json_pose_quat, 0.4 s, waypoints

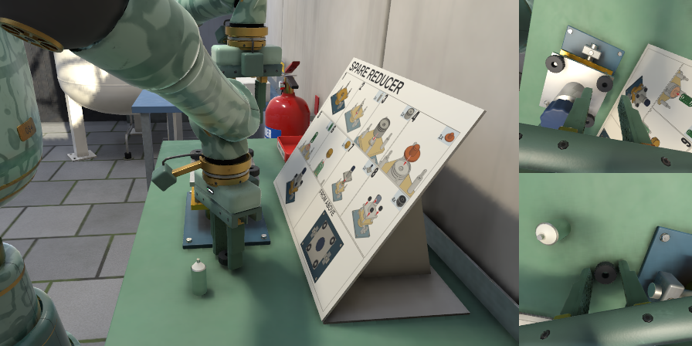R 445 -133 879, 0 -1 -100, -44 90 -1, 35. L 491 57 1033, 0 0 -100, 98 18 0, 35. Base. Camera 420 -661 1225, 12 92 -38, 99 -13 2
{"right": {"position": [0.445, -0.133, 0.879], "rotation": [0.000, -0.226, 0.974, -0.005], "gripper": 0.035}, "left": {"position": [0.491, 0.057, 1.033], "rotation": [0.001, -0.641, -0.767, 0.001], "gripper": 0.035}, "base": [0.000, 0.000, 0.000]}

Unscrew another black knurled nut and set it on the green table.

{"right": {"position": [0.442, -0.141, 0.924], "rotation": [-0.001, -0.053, 0.999, -0.005]}, "left": {"position": [0.491, 0.055, 0.979], "rotation": [0.002, -0.683, -0.730, 0.002]}}
